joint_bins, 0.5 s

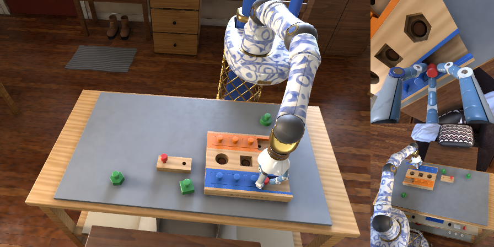R joints -15 73 -43 46 43 72 -37, 701 1 71, 2 0 -100, 93 36 2, 25, tips 0 -21 146, 17 10 146, -18 11 146. Torso joints 537. Base. Camera 1153 -220 843, -65 -6 -76, -10 99 1

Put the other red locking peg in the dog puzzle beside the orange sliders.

128 126 128 128 127 130 128 67 128 126 128 130 129 128 126 129 128 128 128 128 128
